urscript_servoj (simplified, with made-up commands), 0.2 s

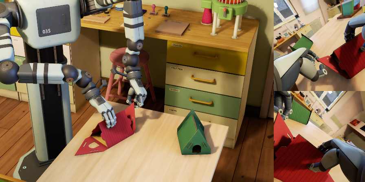R joints 66 13 93 91 37 60 -58, 535 73 71, 20 16 -97, 96 16 22, 39, tips 12 6 105, 19 56 106, 3 58 105, -11 60 102. L joints 121 9 -5 121 -18 40 8, 487 198 79, 12 -37 -92, -95 -30 -1, 4, tips 15 -27 89, 15 -52 90, 6 -37 54, -8 -35 48. Torso joints 748. Base. Camera 1829 -471 1046, -77 39 -51, 45 89 1
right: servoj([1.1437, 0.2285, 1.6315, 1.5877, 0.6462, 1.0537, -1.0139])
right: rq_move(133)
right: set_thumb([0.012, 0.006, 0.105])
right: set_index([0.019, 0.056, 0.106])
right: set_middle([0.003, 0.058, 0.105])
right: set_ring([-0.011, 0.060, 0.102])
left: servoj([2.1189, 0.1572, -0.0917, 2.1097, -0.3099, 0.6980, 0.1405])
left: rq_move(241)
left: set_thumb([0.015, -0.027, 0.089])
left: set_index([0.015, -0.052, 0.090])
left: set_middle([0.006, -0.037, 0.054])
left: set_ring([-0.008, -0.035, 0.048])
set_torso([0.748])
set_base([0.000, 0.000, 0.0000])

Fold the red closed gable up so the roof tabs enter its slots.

right: servoj([1.1436, 0.2272, 1.6272, 1.5862, 0.6406, 1.0536, -1.0144])
right: rq_move(180)
right: set_thumb([0.012, 0.009, 0.105])
right: set_index([0.019, 0.054, 0.106])
right: set_middle([0.003, 0.055, 0.105])
left: servoj([2.0806, 0.2497, -0.0994, 2.0940, -0.5057, 0.7036, 0.0145])
left: rq_move(255)
left: set_thumb([0.015, -0.031, 0.088])
left: set_index([0.016, -0.049, 0.090])
left: set_middle([0.006, -0.037, 0.053])
left: set_ring([-0.009, -0.036, 0.047])
set_base([0.000, 0.000, 0.0001])
